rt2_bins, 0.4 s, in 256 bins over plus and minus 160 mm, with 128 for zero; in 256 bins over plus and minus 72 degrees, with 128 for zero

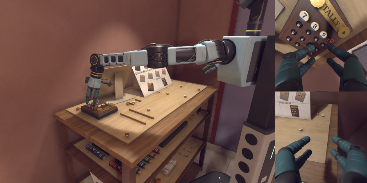R 481 -191 150, 65 46 -61, 58 -82 0, 49, tips 19 -32 131, 19 32 131, -19 32 131, -19 -32 131. L 365 758 88, 8 24 -97, -94 33 0, 28, tips 19 22 132, 19 -22 131, -19 -22 131, -19 22 131. Base. Camera -474 876 418, 86 -40 -33, -42 -91 0

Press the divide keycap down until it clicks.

0 128 127 128 128 128 128 145 128 128 128 128 128 128 128 128 128 128 128 128 129 129 109 128 128 128 191 128 128 128 128 128 128 128 128 128 128 128 128 128 128 128
